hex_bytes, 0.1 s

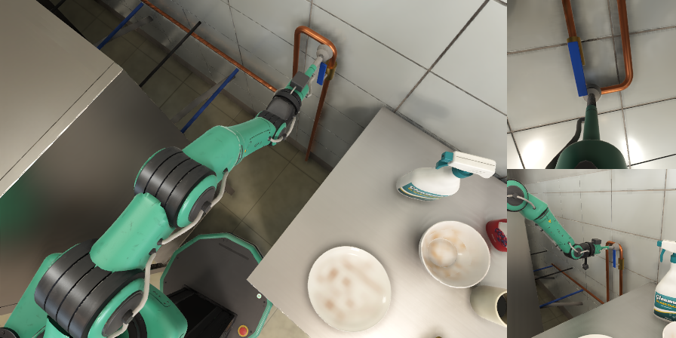R 117 685 482, 54 18 82, -82 -10 56, 40. Camera 1730, -10 96 25, 99 10 0

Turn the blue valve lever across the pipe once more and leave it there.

86D80B8147FE800800000
